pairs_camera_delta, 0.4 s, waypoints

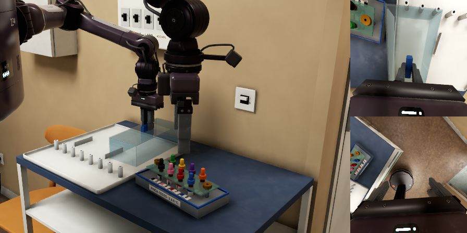R 12 32 749, -2 95 31, 5 31 -95, 110. L -99 34 1449, -1 95 31, -82 -19 54, 16. Base. Camera 620, 2 -95 -31

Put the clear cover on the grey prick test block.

R: position x=+0 y=+0 z=-1 rotation rx=+0.1 ry=+0.0 rz=-0.1 | L: position x=+27 y=-62 z=-78 rotation rx=+0.7 ry=-18.2 rz=-6.0 grip=-16 | base forward=+0 left=+0 turn_left=+0.0
